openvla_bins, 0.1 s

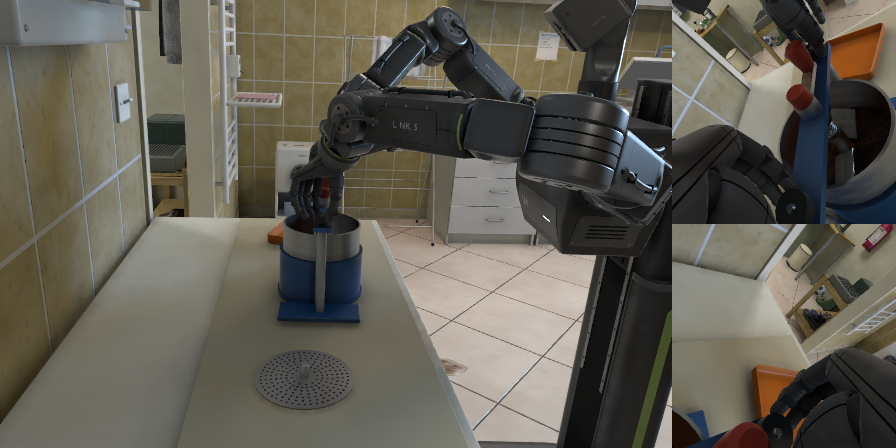R -25 -80 1088, -4 95 32, -60 -28 75, 24, tips 12 21 104, 18 57 105, 3 56 105, -10 56 103, -23 59 92. L -22 -15 900, -4 95 32, 60 28 -75, 23, tips 13 -21 105, 18 -57 106, 3 -56 106, -10 -56 102, -23 -58 92. Base. Camera 1275, 4 -95 -32

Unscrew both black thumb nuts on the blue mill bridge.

128 128 128 130 92 116 25 129 133 127 128 126 127 128 127 128 128 128 128 128 128 128 128 128 128 129 92 116 19 129 122 126 128 131 127 128 130 127 128 129 128 128 129 128 128 128 128
